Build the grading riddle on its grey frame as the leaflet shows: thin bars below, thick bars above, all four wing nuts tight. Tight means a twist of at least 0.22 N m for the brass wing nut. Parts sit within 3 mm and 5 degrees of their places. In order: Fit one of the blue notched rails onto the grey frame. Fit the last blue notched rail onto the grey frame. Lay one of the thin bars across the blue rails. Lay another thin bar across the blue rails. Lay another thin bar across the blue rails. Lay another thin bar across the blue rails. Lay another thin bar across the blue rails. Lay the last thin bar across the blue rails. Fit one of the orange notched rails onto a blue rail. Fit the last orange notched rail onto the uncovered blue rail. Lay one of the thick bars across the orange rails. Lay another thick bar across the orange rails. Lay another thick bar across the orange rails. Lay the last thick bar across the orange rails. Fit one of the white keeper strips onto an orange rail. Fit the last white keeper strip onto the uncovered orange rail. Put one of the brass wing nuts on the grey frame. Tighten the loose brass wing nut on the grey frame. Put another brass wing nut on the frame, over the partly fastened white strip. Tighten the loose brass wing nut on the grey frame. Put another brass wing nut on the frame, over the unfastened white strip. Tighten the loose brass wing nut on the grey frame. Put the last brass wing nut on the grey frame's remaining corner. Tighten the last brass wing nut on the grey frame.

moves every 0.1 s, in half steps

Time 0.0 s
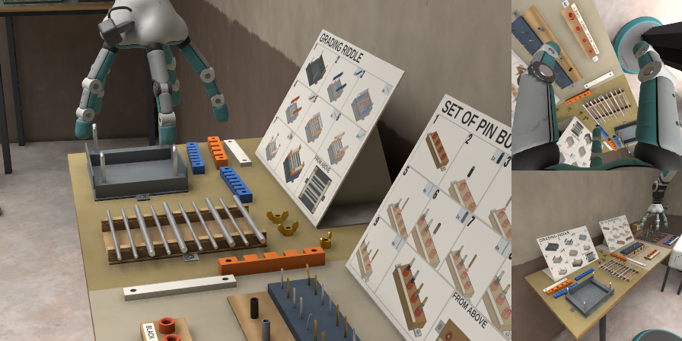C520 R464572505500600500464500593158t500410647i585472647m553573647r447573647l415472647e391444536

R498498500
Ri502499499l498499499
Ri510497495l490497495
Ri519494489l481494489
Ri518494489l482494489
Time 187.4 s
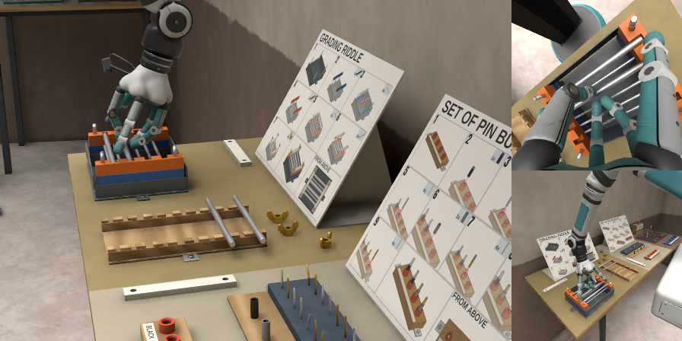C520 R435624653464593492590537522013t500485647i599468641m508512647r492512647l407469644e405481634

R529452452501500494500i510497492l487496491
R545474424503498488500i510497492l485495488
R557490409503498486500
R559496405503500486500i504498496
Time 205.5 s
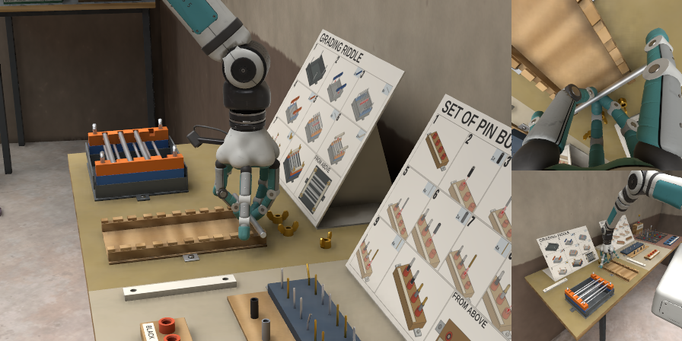C520 R494636584500600500597500524007t500488647i599468640m507509647r493509646l401468640e420502593

R496432502i494502504m497494496l506502503
R489410507500500502500
R470414523500500504500l505502503
R439444549499500508500i499500500l505502502
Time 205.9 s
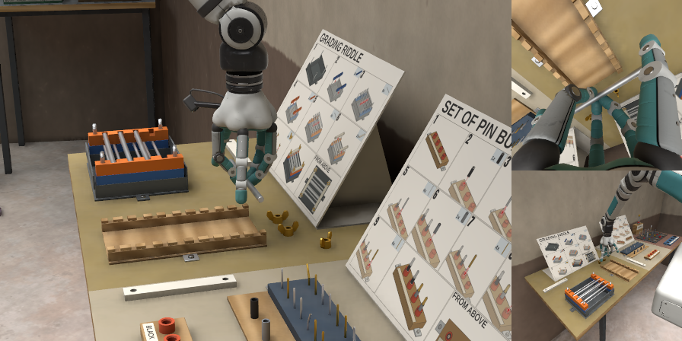C520 R491620586500600500597500524007t500488647i594470644m507509646r493509646l407470643e416489594

R415474566499500512500
R411490574499498514500
R412496576501498514500i498501501
R414500578501500514500
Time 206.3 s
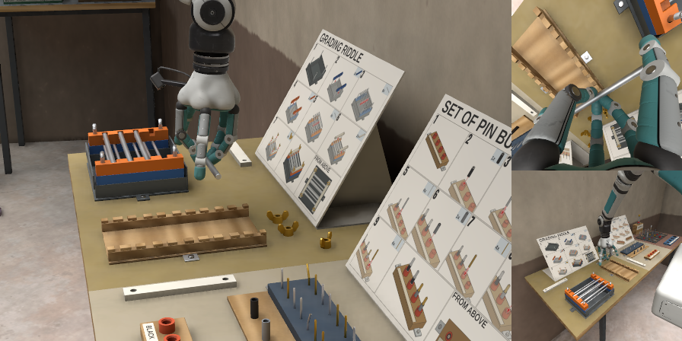C520 R473617601491600499596509525007t500488647i593470644m507509646r494509646l411471645e410478602

R418498581499500514500
R424498587499500514500
R431498594500500516500t500509495i498500501r504494496
R441498599500500516500
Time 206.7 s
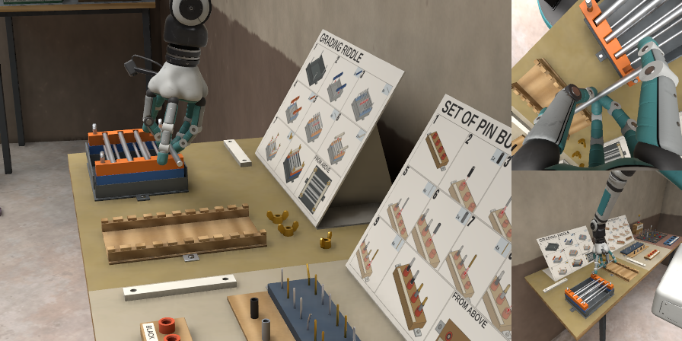C520 R457617620481598498595519525007t500488647i591471645m507509646r494509646l411471645e407474613

R456498604500500516500
R472500610500500518500
R484500609500500518500
R490500606500500516500
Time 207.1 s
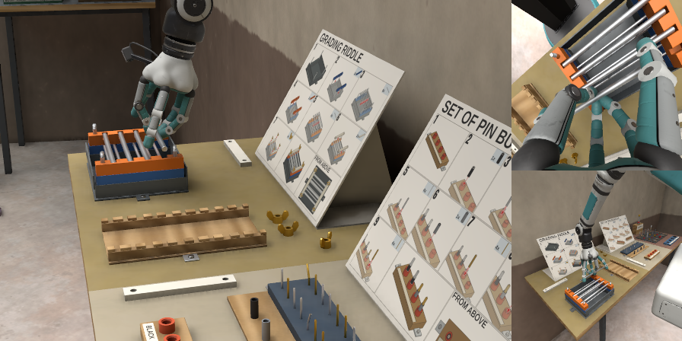C520 R449617643469595497592531525007t500488647i590471645m507509646r494509646l411471645e407478625

R494508588501500512500
R494526560501500508500
R497534532501500506500
R499528510m498494497
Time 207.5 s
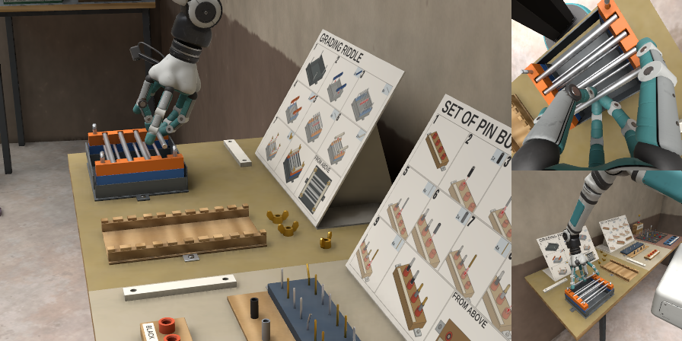C520 R448621657463593497590537525007t500488647i590471645m507509646r494509646l411471645e409487633

R500516498
R498506496
hold
hold
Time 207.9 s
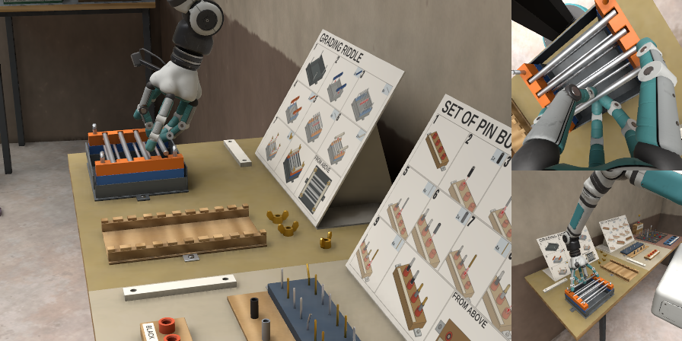C520 R448624658462592498589537525007t500488647i590471645m507509647r494509646l411471645e410489634

hold
hold
hold
R500498496
R501498494
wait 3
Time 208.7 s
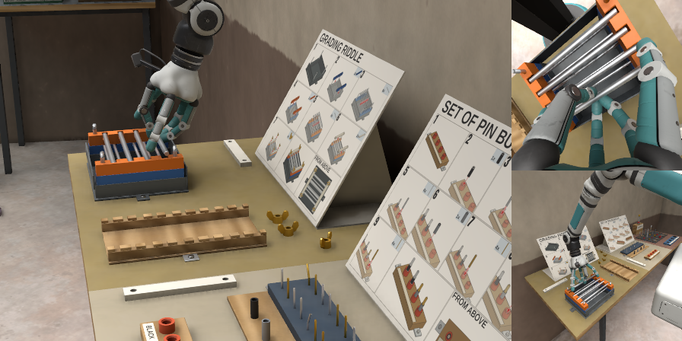C520 R449624657462592498589537525007t500488647i590471645m507509647r494509646l411471645e410489633

R500506498500502500500
R500514498
R500514496
R501508492
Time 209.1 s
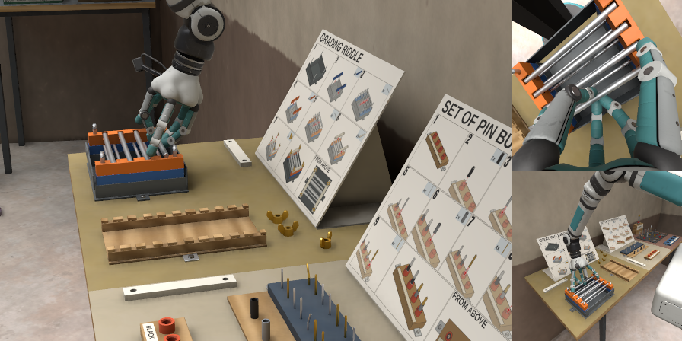C520 R449627657462592498590538524007t500488647i590471645m507509647r494509646l411471645e411491633

R499504492500500498500
R499502494498500498500
R498502498496500498500
R498504498496500500500
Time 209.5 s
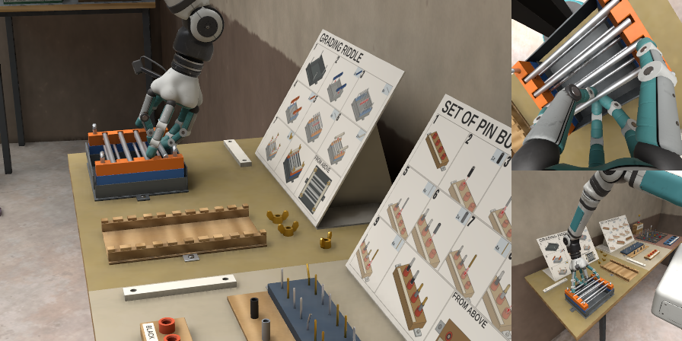C520 R449628657463593495590537523007t500488647i590471645m507509647r494509646l412471645e411491634

R498504498496500500500
R498502498496500498500t501509495m497495498r503494497
R498502500496500498500
R498502500
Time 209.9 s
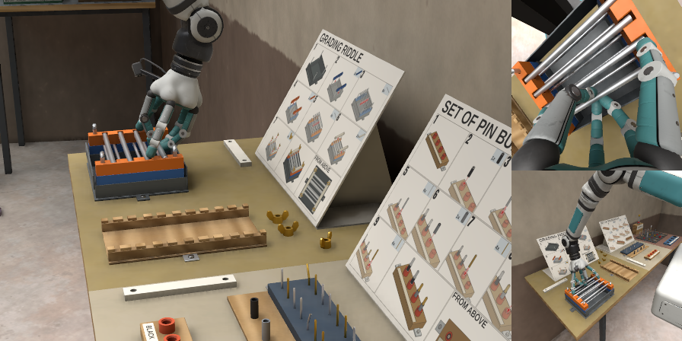C520 R449629657464593492590537522008t500488647i590470645m507510647r493510647l411471645e411492635

R500502498500500500500
R500500498
hold
hold
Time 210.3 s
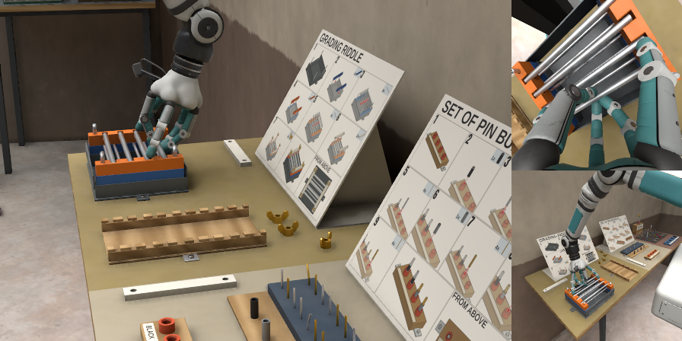C520 R449629657463593492590537522008t500488647i590470645m507509647r493510647l411471644e411493635

Rt501505498m499497498r502497498
Rt500501500m500499500r501500500l501500500
R498500498t500499500m500501500r500501500l501500500
Rm500501500r499501500l500501500
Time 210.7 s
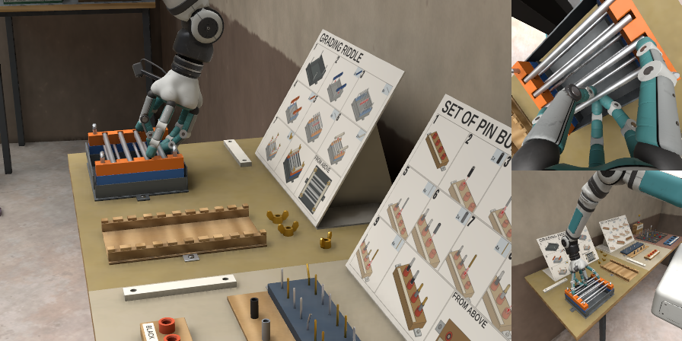C520 R449629657464593492590537522010t500486647i590470645m507511648r493511647l411470644e411493635

Rt500499499m501501499l500501500
Rt500499499i502500499r499501499l499500500
Rt500498500i504499498m502502500r498502500l498500499
Rt500498500l498500499
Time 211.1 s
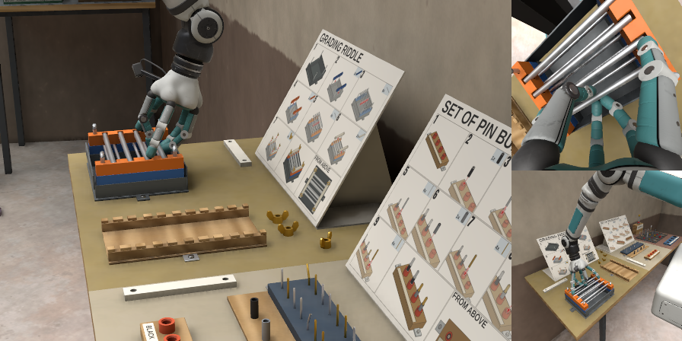C520 R449629657464593492590537522014t500485647i592469644m509512647r491512647l410470644e411493635

R500494498t500499500i503499498r499501500l497500499
R504482498i501500500
R510464501t500501500i502500499l496499498
R512444503500500498500i510497494l490497495
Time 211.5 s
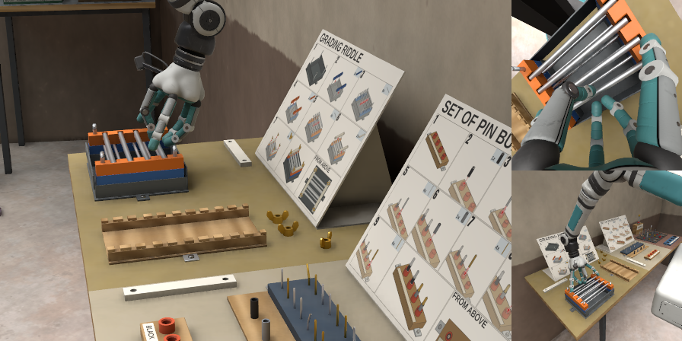C520 R450624657464593492590537522015t500485647i595469643m509513648r491513647l406469642e410491635

R524450518501500492500i514496490m500500499l489496493
R550478543503500484500i513496490l486496490
R571504561506500478500l489497492
R578516568506498476500i506498495
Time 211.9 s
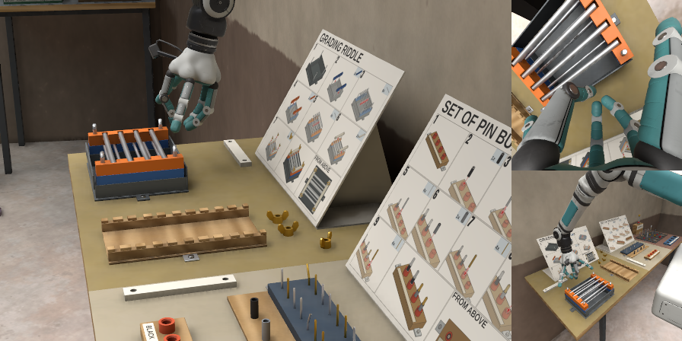C520 R462620667475597494594525522015t500485647i609464632m509513647r491513647l390464632e409490637

R578518568504498476500l496499497
R578520566506500476500i503499498
R574520563506500476500i501500499l499499499
R569520559506500476500
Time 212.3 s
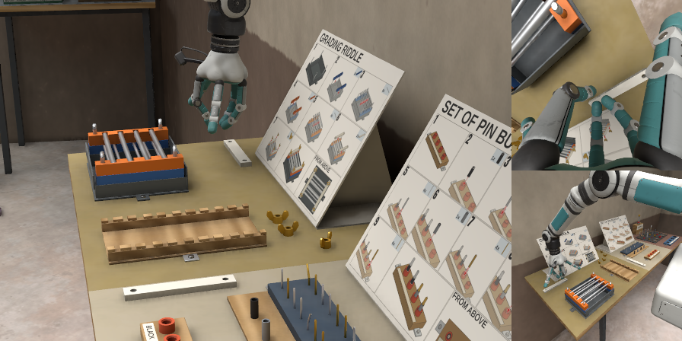C520 R479625682491600497597509524015t500485647i611464630m509513647r491513647l388464630e411502643

R558522548506498480500
R541530534503498486500i502499498
R522532518503500490500
R509526507
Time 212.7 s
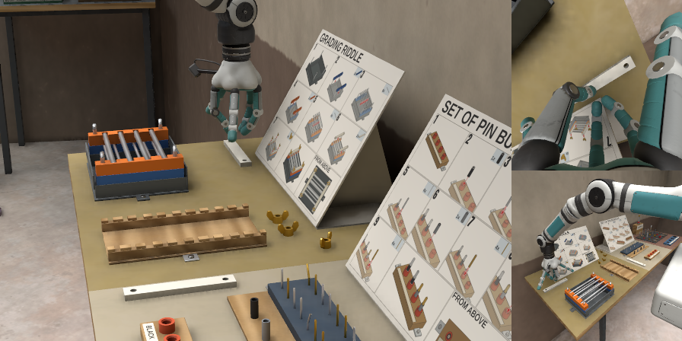C520 R487631689500600500597500524015t500485647i612463630m509513647r491513647l387463629e412513646

R502514498i501500499
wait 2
R498498498
Ri502499498
Rt500496500m502502500r498503500
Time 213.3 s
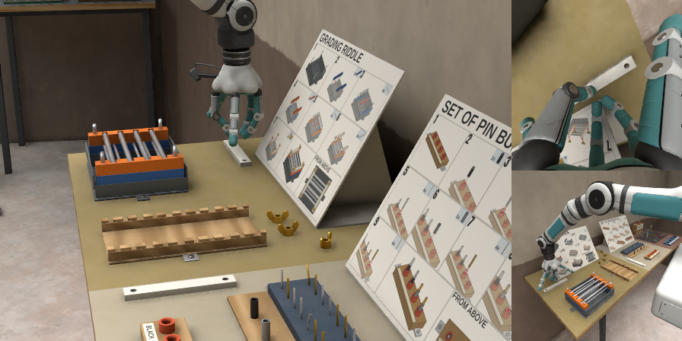C520 R488633689500600500597500524015t500485647i611464631m509513647r491513647l387463629e412515646

Rt500493500m504505500r496505500
Rt500491500i501500499m505507500r495507500
hold
hold
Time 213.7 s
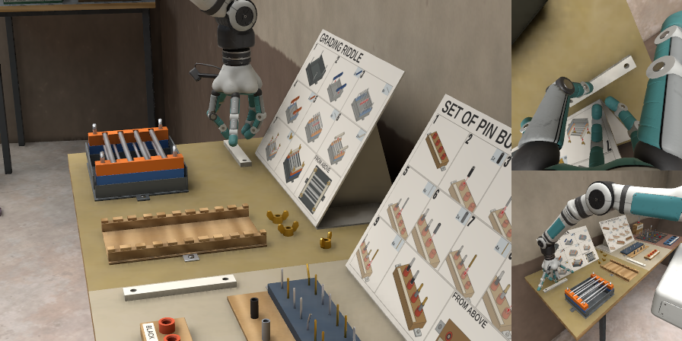C520 R488633689500600500597500524030t500476647i612463630m514519646r487519647l387463629e412515646

hold
hold
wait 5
R498502498
R498510498
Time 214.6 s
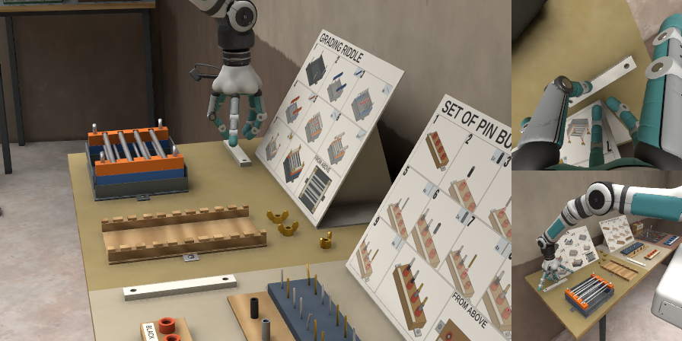C520 R488633689500600500597500524033t500475647i611464631m515520646r486520647l387463629e412515646

R498518498
R498520498
R498520498
R498524496
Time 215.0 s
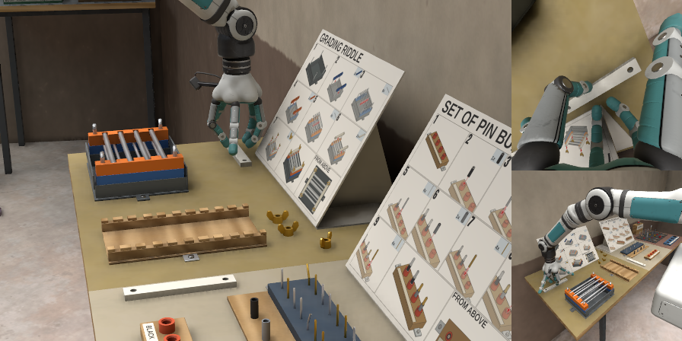C520 R487638689500600500597500524033t500475647i611464631m515520646r486520647l387463629e413519646

R498524496
R498520498
R498512498
R498504498
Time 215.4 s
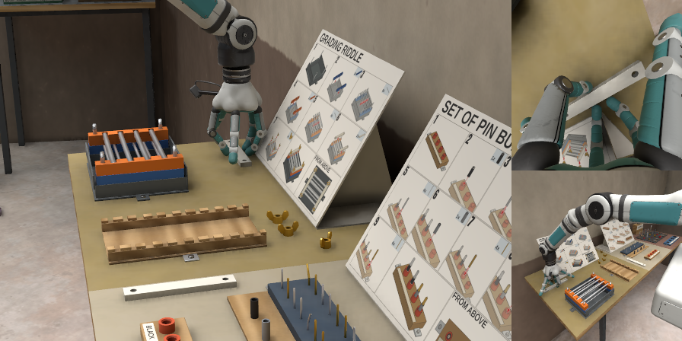C520 R487642689500600500597500524033t500475647i611464631m515520646r486520647l387463629e413523646

hold
hold
Rt500503500m498497500r502497500
Rt500505500m497496500r503496500
Rr503496500
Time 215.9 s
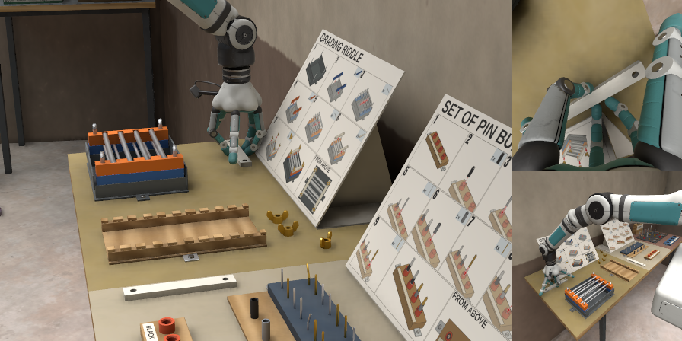C520 R487642689500600500597500524027t500479647i611464631m513517647r487517647l387463629e413523646

Rt500505500m497496500r503496500
R498500498t500499500m498498500r500499500
Rt500506497i500500499m497496497r503495497l501500501
Rt500512493i498501502m494492494r506491494l504501503
Rt500517490i495502504m492489492r509488492l507502506
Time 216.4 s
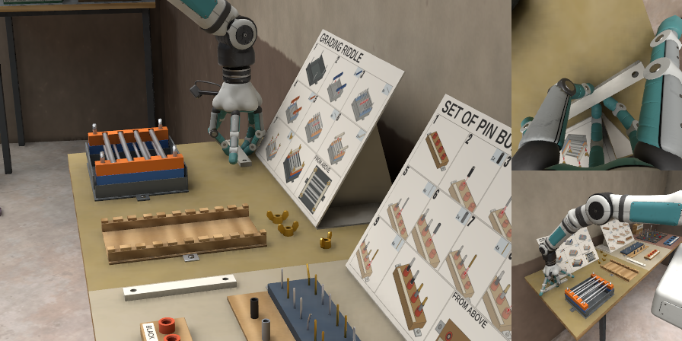C520 R487642689500600500597500524023t500480646i609465633m511516646r489515646l389464631e413523646

R498494498t500516491i494502505r508489493l506502505
R498486498i494502505m494489494l506502505
R498472498i494502505l506502505
R498456498r506489493l506502504
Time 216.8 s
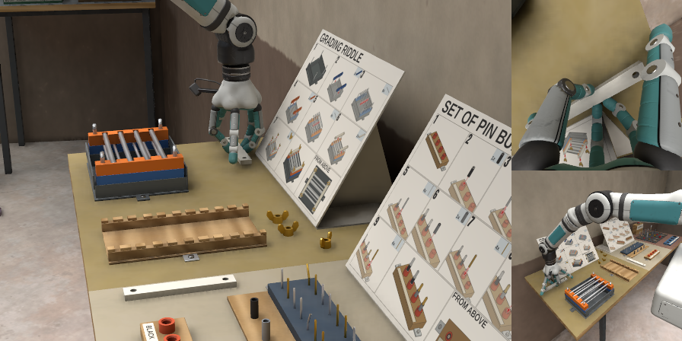C520 R487640689500600500597500524022t500481646i603467638m511515646r490516646l396466637e413521646

R498436498l506502504
R500416498
R494400495500504500500t500515492l505502503
R483396492500512500500
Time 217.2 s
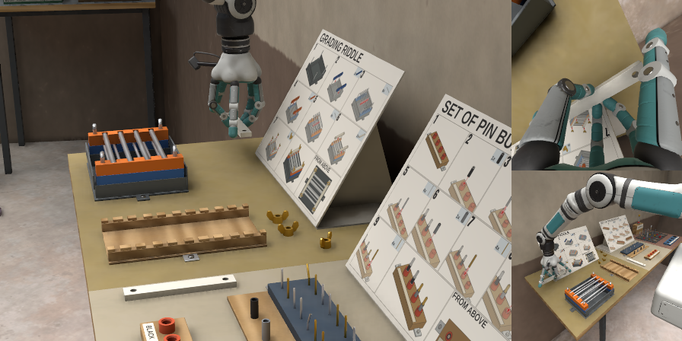C520 R487624689501600500597499523021t500481646i600468640m511515646r490515645l403468641e411507645

R457414488500532502500
R429450483500556502500m495489494l503501502
R410480479500570502500
R402494479500574500500r505488494l502501501
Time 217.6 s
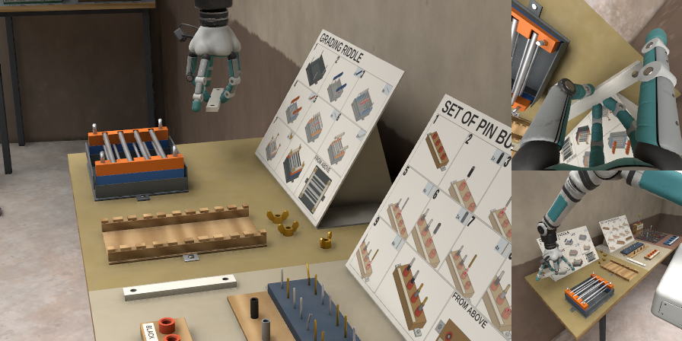C520 R474612686500600500599500488021t500481646i600468640m511515646r490515645l407469644e404487644

R402498477500576500500
R404498475500576502500
R404498477500576502500
R404498477500576500500l502500500
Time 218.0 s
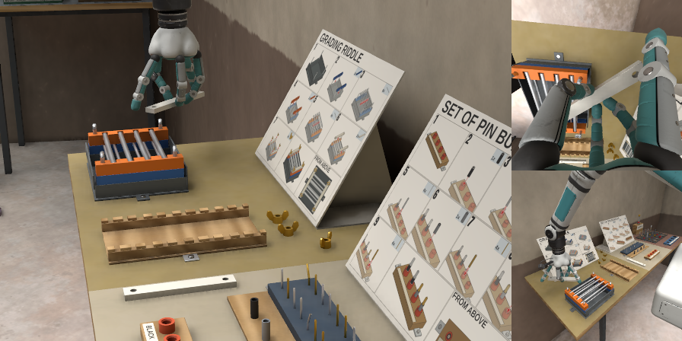C520 R453612681501600500577499437022t500481646i600468640m511515646r489515646l408470644e395474643

R406498477500574500500
R412498478500570502500l502501501
R425506481500560502500
R443516487500546500500
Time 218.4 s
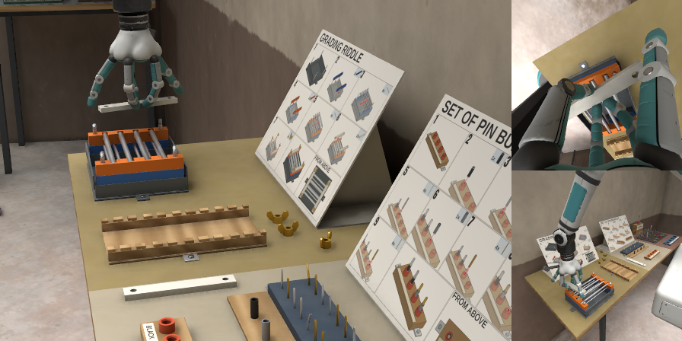C520 R435613677501600500537499407022t500481646i600468640m511515646r489515646l410471645e388466642

R465522491500528500500
R482522494500512502500
R494516495
R500506498502500500500
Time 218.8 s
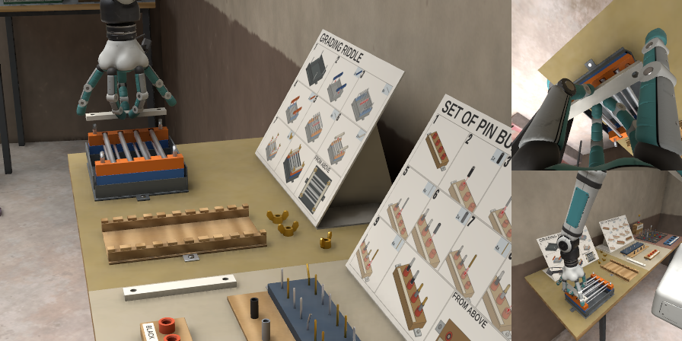C520 R430617676500600499524499403022t500481646i600468640m511515646r489515646l410471645e388468644

hold
R498496496m496488494r504488494
hold
R498498498
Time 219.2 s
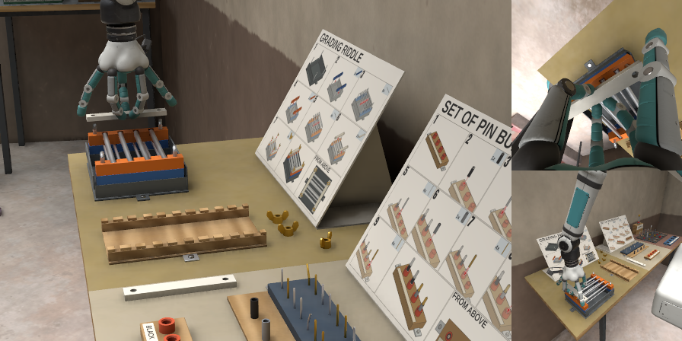C520 R430617676500600500525500403022t500480646i600468640m511515646r489515646l410471645e388467643

hold
hold
R500506496500502500500
R500514496500504502500
R500514496
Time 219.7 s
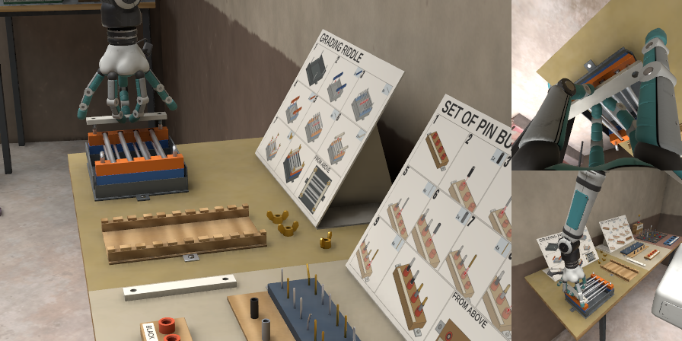C520 R430620676499600500523500403022t500480646i600468640m511515646r489515646l410471645e389469644

R500510498
R498506498
R498506498
hold
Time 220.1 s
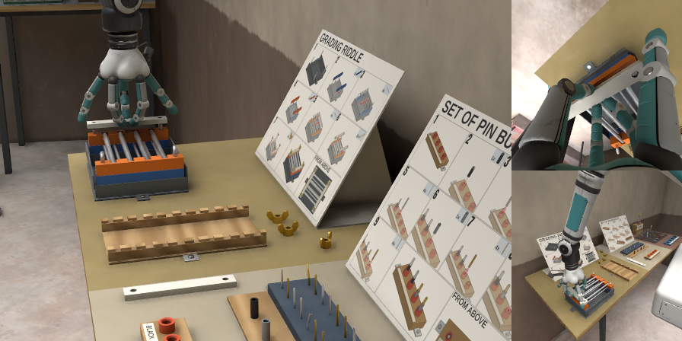C520 R430622676499600500523500403022t500480646i600468640m511515646r489515646l410471645e390470645

hold
hold
R498502498
R498508498
R498512498m496489494r503487493
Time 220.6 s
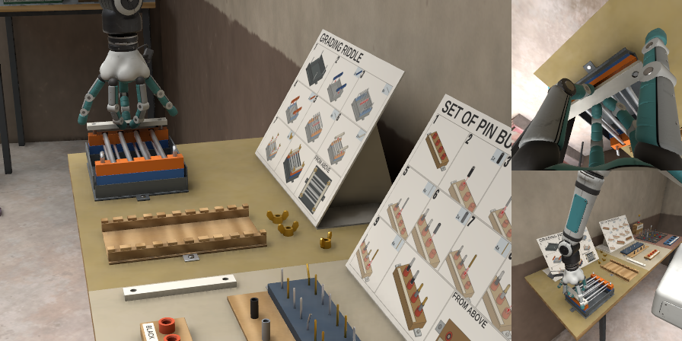C520 R430623676499600500523500403022t500480646i600468640m511515646r489515646l410471645e391471645

R498512498
R498510498
R498510498
hold
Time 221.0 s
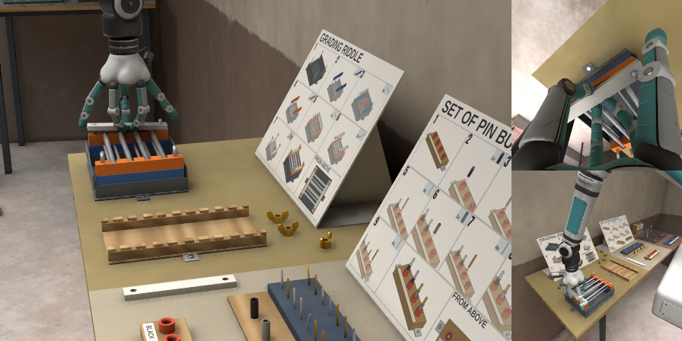C520 R431624676499600500523500403021t500481646i600468640m511515645r489515645l410471645e392472646

R498510496m497489495r502488495
hold
hold
R498512496
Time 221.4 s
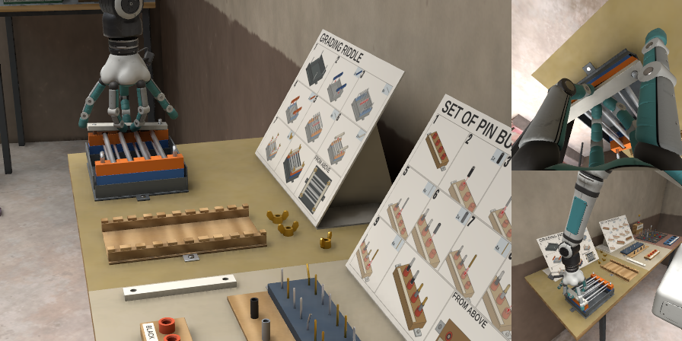C520 R431624676499600500523500403021t500481646i600468640m511515645r489515645l410471645e392473646

R498514496
R498516496m493490494r507490494
R498518496
hold
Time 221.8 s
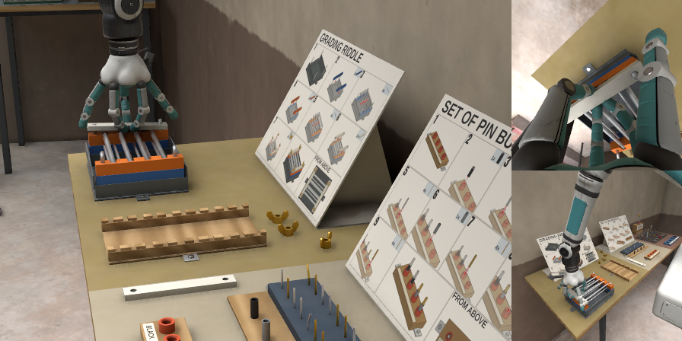C520 R431625676499600500523500403020t500481645i600468640m509515645r491515645l410471645e392473646

R496516496
hold
hold
R496516496
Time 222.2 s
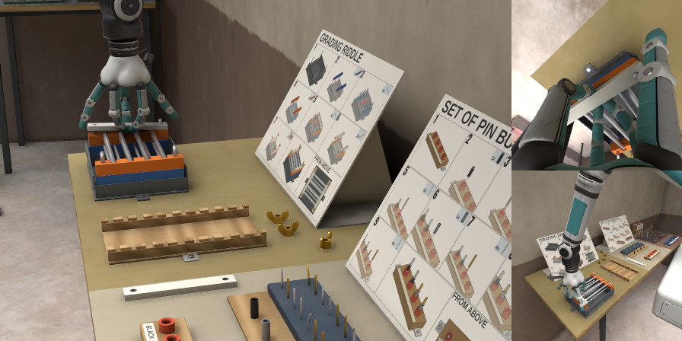C520 R431625677500600500523500403020t500482645i600468640m509516645r492516644l410471645e392473646

R496518496
R496520496
R497520494
hold
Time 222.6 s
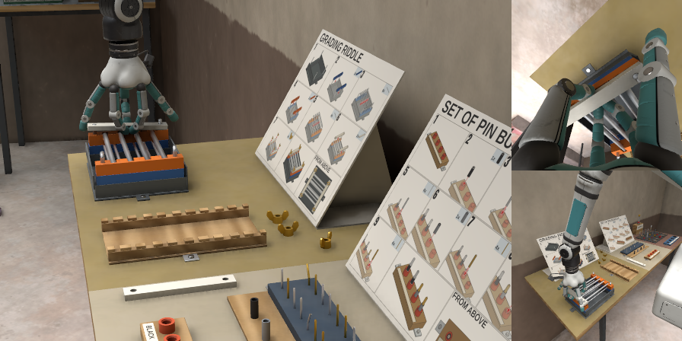C520 R431626677500600500523500403019t500482645i600468640m508516644r493516644l410471645e392474646

hold
Rt500510495m497492497r503492497
Rt500504498m499497499r501497499
R496516496t500499500m501500500r499500500
Rm501500500r499500500
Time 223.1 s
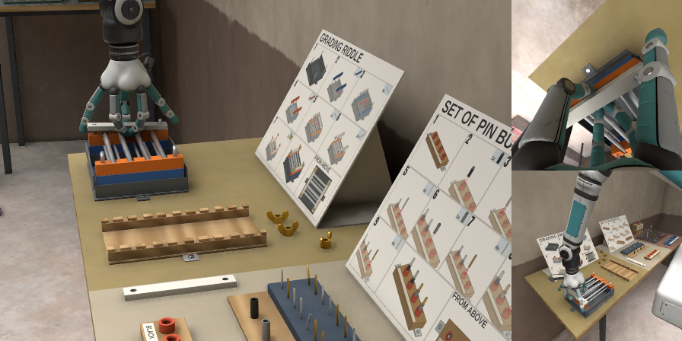C520 R431627676499600500523500403020t500480645i600468640m506515643r493516643l410471645e393474647

Rt500499500m502501501r498501501
Rm502502501r498502501
R498504496t500499499m503503501r497503501
R498494496m504503501
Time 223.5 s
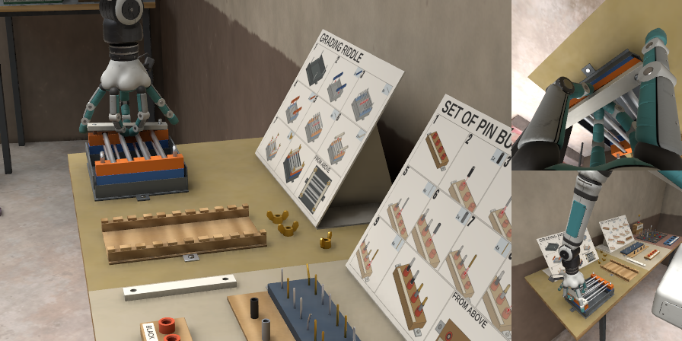C520 R431627676499600500523500403022t500479645i600468640m507516643r493516643l410471645e393475647

R498476496502500500500m504503502r496503502
R496450498m504503502
R496432498m500500501r500500501
R498432498t500499501i506498496m502501501r499501501l489496494
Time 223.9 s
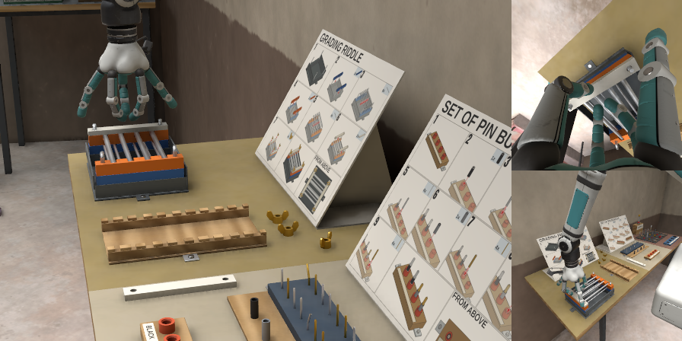C520 R430616676499600501523501403027t500478644i600468640m510519645r490519645l410471645e389468644

R498442496t500498502i506498495m502501501r497501501l485495491
R500460498t500497502m503501501r496501501l483494488
R500474498i509497492m503501501r497501501
R498488498i510497491r498501501l491497493
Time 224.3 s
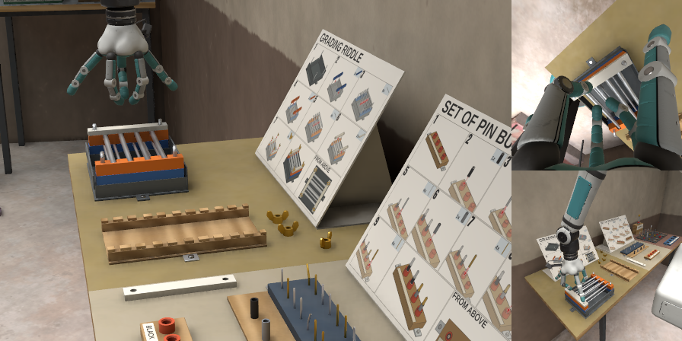C520 R430609676499600500523501403032t500476646i605466636m514520646r487520646l392465633e385463640

Rl494498495
Ri506498495
Ri505498495
Ri503499498l498499498
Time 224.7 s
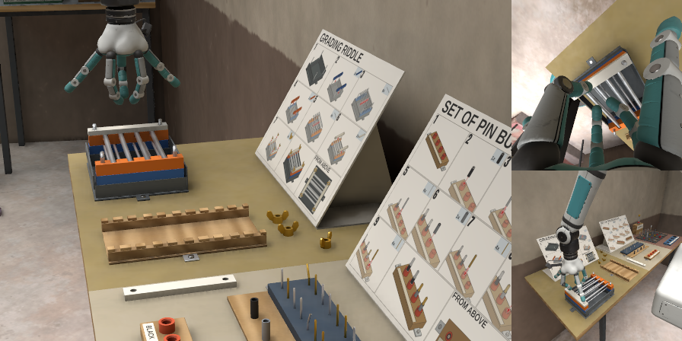C520 R430609676499600500523501403033t500475647i610465632m514520646r486520646l389464631e384462640

Ri504499496
R500498496i503499497
R504500482l499500499
R507502467
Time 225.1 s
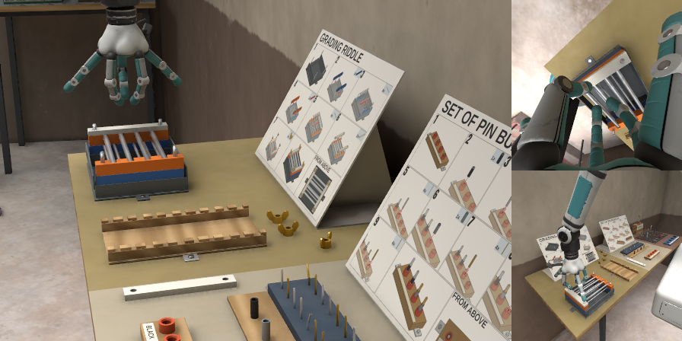C520 R431609674499600500523501403033t500475647i612464629m514520646r486520646l387463629e385462640

R514506441
R520508419
R523510402
R526512392
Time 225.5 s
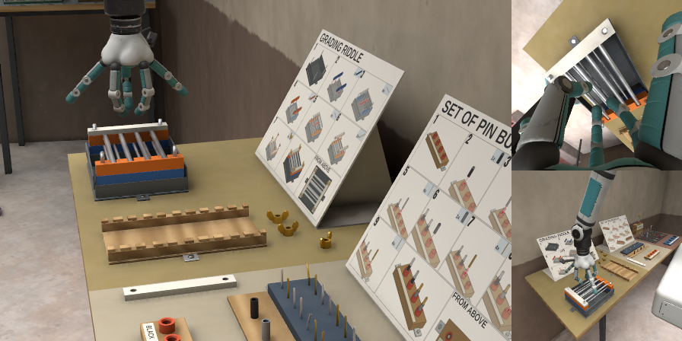C520 R436611657499600501523501403033t500475647i613464629m514520646r486520646l387463629e388461633

R529512388
R529512386
R527512388
R527512388498498500500
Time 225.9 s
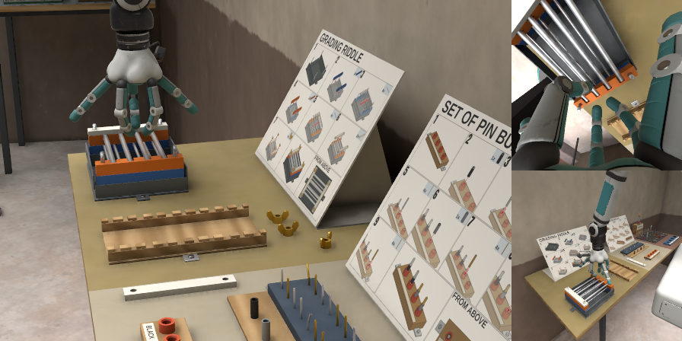C520 R441614636499600501523501403033t500475647i613464629m514520646r486520646l387463629e394462621

R527512388
R529512388
R529512388
R529512388498500498500
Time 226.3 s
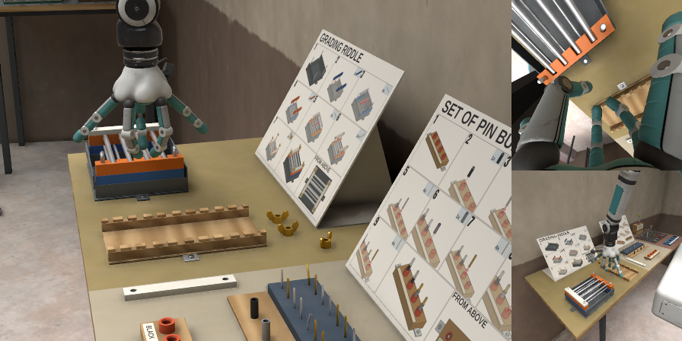C520 R448617610499600501524501403033t500475647i613464629m514520646r486520646l387463629e399465608

R527512388
R527512388
R526514390
R528512390
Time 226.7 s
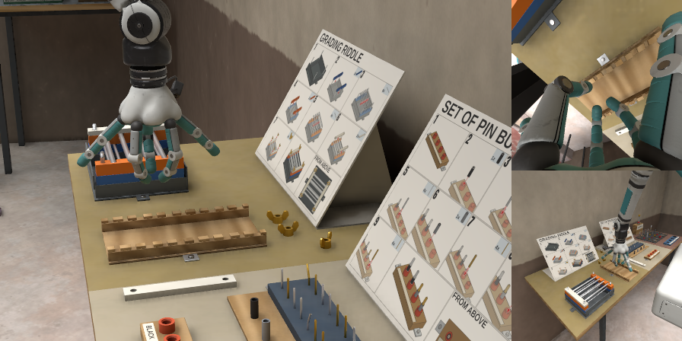C520 R454620586499600501524501403033t500475647i613464629m514520646r486520646l387463629e403469595

R528512390
R528512390
R526512390
R526512390
